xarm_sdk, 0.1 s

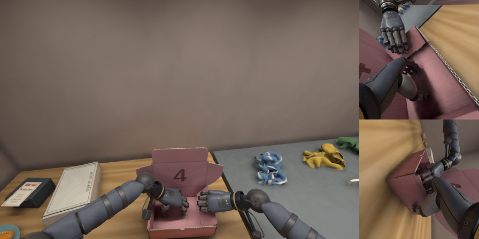R 461 -212 50, 54 13 -83, 4 98 18, 37, tips 16 24 124, 21 77 125, 4 75 125, -12 73 122, -28 75 109. L 476 -66 17, 0 -2 -100, 16 99 -2, 62, tips 15 -8 124, 21 -85 125, 3 -85 125, -13 -86 122, -28 -88 109. Base. Head -12 30. Camera 135 -18 686, 85 -18 -49, -21 -98 0
right.set_servo_cartesian([461.2, -211.7, 50.0, 167.9, 31.9, 171.0])
right.set_gripper_position(325)
right.move_thumb(15.5, 24.1, 124.0)
right.move_index(21.2, 76.9, 125.3)
right.move_middle(4.1, 74.9, 124.8)
right.move_ring(-12.2, 72.7, 121.9)
right.move_little(-27.9, 74.7, 109.0)
left.set_servo_cartesian([476.4, -66.0, 17.1, -179.0, 0.1, 171.0])
left.set_gripper_position(552)
left.move_thumb(15.1, -8.0, 123.7)
left.move_index(20.9, -85.5, 125.4)
left.move_middle(3.5, -85.3, 124.7)
left.move_ring(-12.5, -86.0, 121.8)
left.move_little(-27.8, -88.4, 109.3)
base.move(0.0, 0.0, 0.0)
head.move(-11.9, 29.8)

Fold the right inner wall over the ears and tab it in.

right.set_servo_cartesian([464.9, -215.7, 45.0, 169.0, 36.3, 170.8])
right.set_gripper_position(230)
right.move_thumb(15.5, 31.2, 122.9)
right.move_index(21.2, 70.3, 124.8)
right.move_middle(4.1, 71.4, 124.8)
right.move_ring(-12.2, 70.5, 121.9)
right.move_little(-27.9, 72.7, 109.0)
left.set_servo_cartesian([476.0, -65.6, 7.2, -177.8, -0.1, 170.8])
left.set_gripper_position(420)
left.move_thumb(12.2, -13.8, 124.2)
left.move_index(20.8, -85.7, 125.4)
left.move_ring(-12.5, -86.5, 121.8)
left.move_little(-28.0, -88.0, 109.1)
base.move(0.1, 0.0, 0.0)
